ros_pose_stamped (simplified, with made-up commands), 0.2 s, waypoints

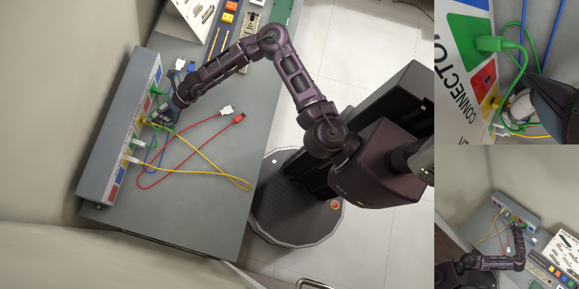R 265 -627 872, 94 -35 -4, -2 5 -100, 8, tips 11 26 104, 12 55 106, 5 37 54, -8 36 48, -19 35 44. Base. Camera 474 -284 1915, -26 -11 -96, -59 80 6
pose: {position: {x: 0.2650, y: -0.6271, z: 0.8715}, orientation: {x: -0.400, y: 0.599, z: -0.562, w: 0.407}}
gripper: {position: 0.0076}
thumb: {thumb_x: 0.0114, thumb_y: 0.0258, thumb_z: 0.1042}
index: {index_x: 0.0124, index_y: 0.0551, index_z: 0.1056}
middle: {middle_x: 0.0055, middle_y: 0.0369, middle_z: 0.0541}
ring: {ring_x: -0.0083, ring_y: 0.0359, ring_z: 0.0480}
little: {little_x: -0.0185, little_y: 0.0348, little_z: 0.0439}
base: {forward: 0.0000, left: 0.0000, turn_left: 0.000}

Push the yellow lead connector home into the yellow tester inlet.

pose: {position: {x: 0.2660, y: -0.6279, z: 0.8718}, orientation: {x: -0.400, y: 0.599, z: -0.562, w: 0.406}}
gripper: {position: 0.0157}
thumb: {thumb_x: 0.0124, thumb_y: 0.0188, thumb_z: 0.1042}
index: {index_x: 0.0124, index_y: 0.0601, index_z: 0.1055}
middle: {middle_x: 0.0055, middle_y: 0.0369, middle_z: 0.0591}
ring: {ring_x: -0.0083, ring_y: 0.0339, ring_z: 0.0550}
little: {little_x: -0.0174, little_y: 0.0320, little_z: 0.0480}
base: {forward: 0.0000, left: -0.0001, turn_left: 0.000}
